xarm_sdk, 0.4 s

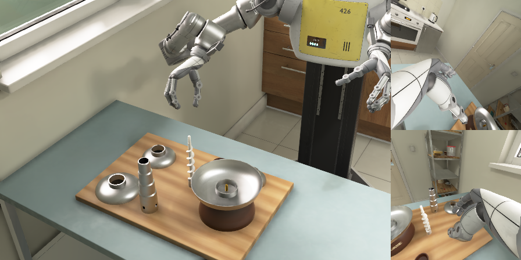R 607 -333 232, 46 28 -84, 64 -76 10, 41, tips 14 21 134, 25 79 136, 6 79 135, -11 80 131. L 555 153 348, 72 -57 -39, -59 -80 8, 104, tips 9 10 133, 25 -112 135, 7 -113 135, -11 -113 131. Base. Camera 1808 279 1086, -73 -36 -58, -41 91 -4
right.set_servo_cartesian([607.2, -333.4, 232.0, 173.2, -31.8, 43.7])
right.set_gripper_position(338)
right.move_thumb(13.8, 21.5, 134.3)
right.move_index(24.7, 78.8, 135.6)
right.move_middle(6.4, 79.1, 135.4)
right.move_ring(-11.3, 79.8, 131.4)
left.set_servo_cartesian([554.7, 152.9, 347.7, 168.5, -66.5, -25.7])
left.set_gripper_position(850)
left.move_thumb(8.8, 9.9, 133.1)
left.move_index(24.9, -112.5, 134.8)
left.move_middle(6.5, -112.6, 135.3)
left.move_ring(-11.3, -113.2, 131.3)
base.move(0.0, 0.0, 0.0)

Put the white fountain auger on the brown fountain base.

right.set_servo_cartesian([675.0, -304.5, 192.9, 166.5, -18.7, 41.4])
right.set_gripper_position(314)
right.move_thumb(14.0, 23.9, 134.3)
right.move_index(24.7, 77.8, 135.6)
right.move_middle(6.4, 78.2, 135.4)
right.move_ring(-11.3, 79.1, 131.4)
left.set_servo_cartesian([554.8, 153.2, 347.5, 168.5, -66.5, -25.8])
